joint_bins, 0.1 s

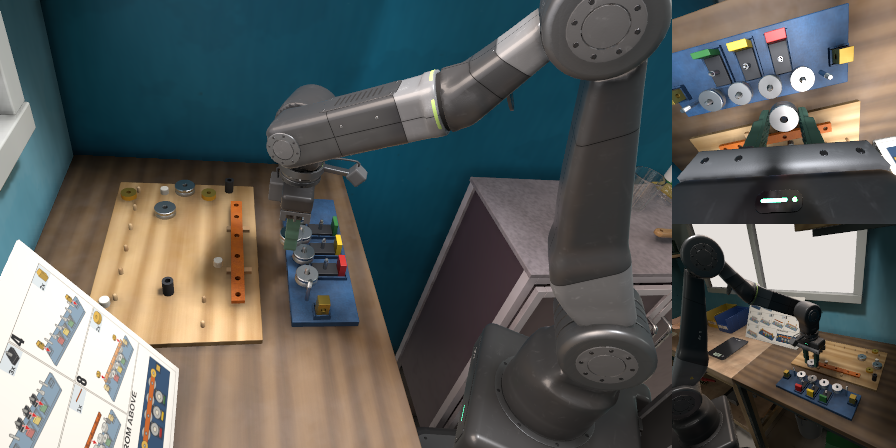R joints -5 34 87 0 58 -17, 546 -25 953, 0 0 -100, -37 93 0, 38. Torso joints 443. Base. Camera 335 555 1509, 18 -75 -64, -92 -36 17

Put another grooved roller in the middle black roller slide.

136 126 134 129 123 116 1 128 128 128 128
